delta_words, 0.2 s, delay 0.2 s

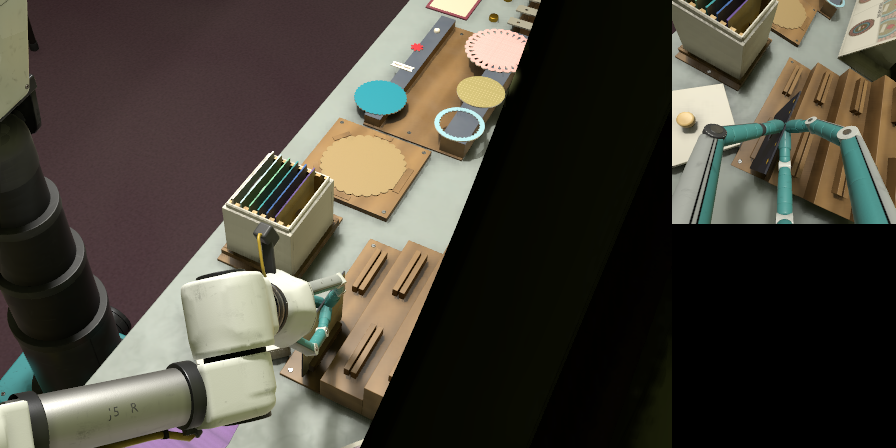R -2 867 622, 31 76 58, 88 0 -48, 0, tips 0 -6 199, 5 4 199, -4 4 199. Base. Camera 978, 1 75 66, 100 -1 0

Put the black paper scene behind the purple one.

R up 12 away 1 open 4t500511496i488492495m513491494 B500500500
